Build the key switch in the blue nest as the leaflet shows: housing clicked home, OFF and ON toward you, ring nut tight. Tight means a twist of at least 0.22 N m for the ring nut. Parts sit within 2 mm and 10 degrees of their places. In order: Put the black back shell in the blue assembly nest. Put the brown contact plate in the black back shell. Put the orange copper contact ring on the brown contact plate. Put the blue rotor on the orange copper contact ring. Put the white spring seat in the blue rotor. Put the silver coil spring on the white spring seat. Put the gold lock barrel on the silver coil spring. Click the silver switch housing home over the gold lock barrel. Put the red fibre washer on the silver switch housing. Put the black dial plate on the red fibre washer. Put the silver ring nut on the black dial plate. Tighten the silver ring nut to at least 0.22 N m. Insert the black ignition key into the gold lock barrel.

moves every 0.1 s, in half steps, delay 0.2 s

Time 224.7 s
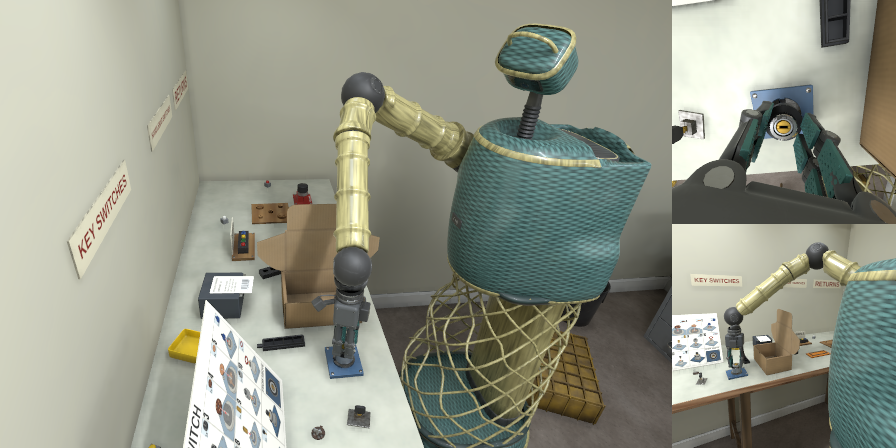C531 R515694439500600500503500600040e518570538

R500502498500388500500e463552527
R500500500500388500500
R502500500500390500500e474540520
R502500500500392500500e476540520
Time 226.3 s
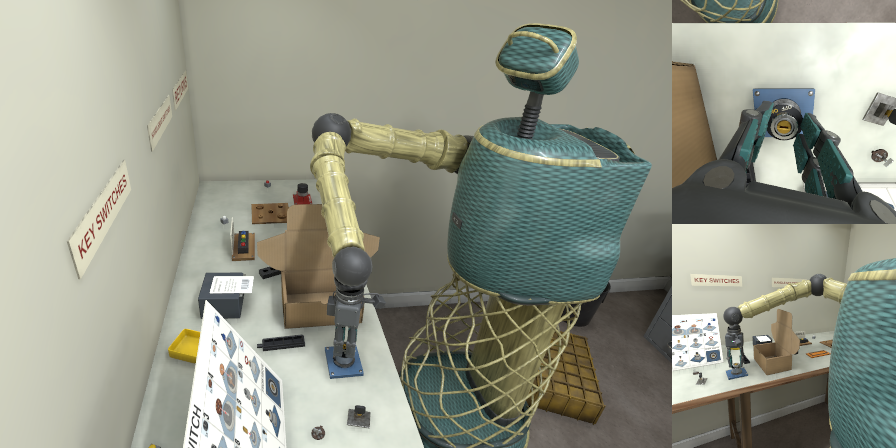C531 R514694439500600500505500400040e501601552

R502500500500396500500e496518504
R500500500500398500500e493524509
R500500500500398500500
R500500500500408500500e496518504
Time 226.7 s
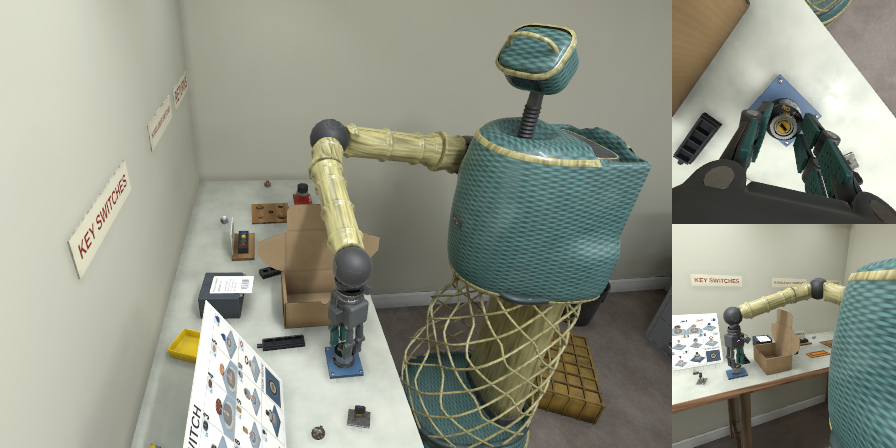C531 R515694438500600500573500431040e500606553

R500500500500444500500
hold
hold
hold
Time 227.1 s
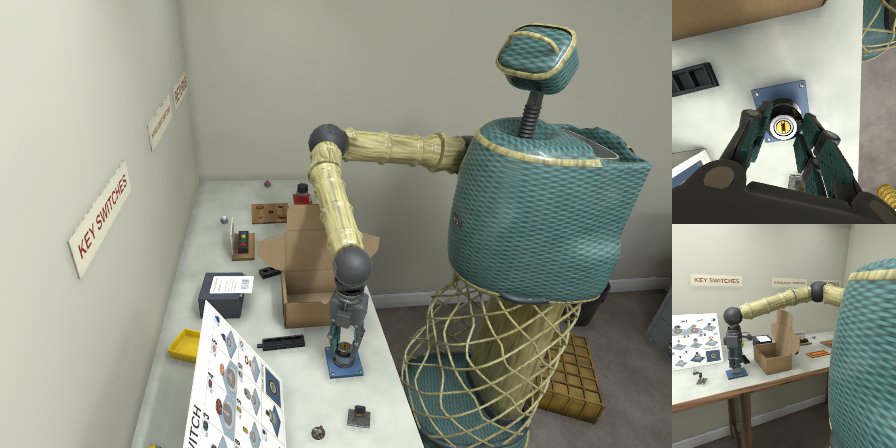C531 R514694439500600500595500469040e499608554

R502500500500500500484
hold
hold
hold
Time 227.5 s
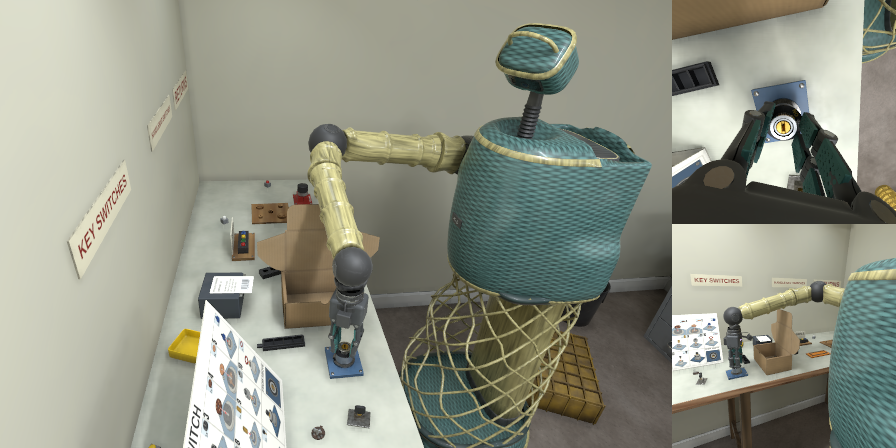C531 R515694439500600500595500469032e499608554

R500500500500510500500
R500500500500546500500
R500502500500584500500e505484494
R500502500500600502500e505484494
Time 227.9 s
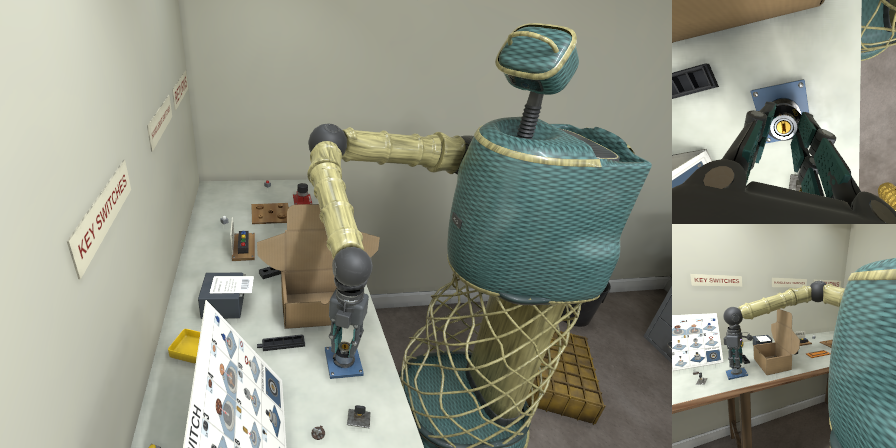C531 R515694439500600500590500456032e499607553

R500502500500602500500e505484494
R500502500500602500500e505482494
R500502500502602500500
R500502500502604500500e509474491
